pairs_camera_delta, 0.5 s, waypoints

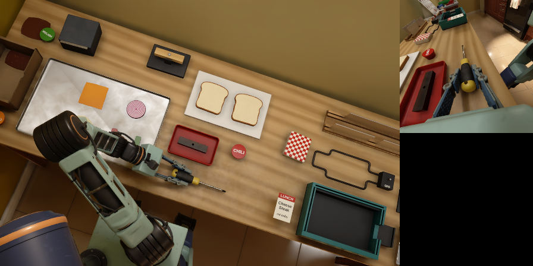R -58 153 1301, 76 41 50, -31 91 -28, 32. Base. Camera 1327, 11 -25 -96

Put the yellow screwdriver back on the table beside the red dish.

position x=-1 y=+2 z=+8 rotation rx=+0.0 ry=+0.1 rz=+0.0 grip=-32 | base forward=+0 left=+0 turn_left=+0.0
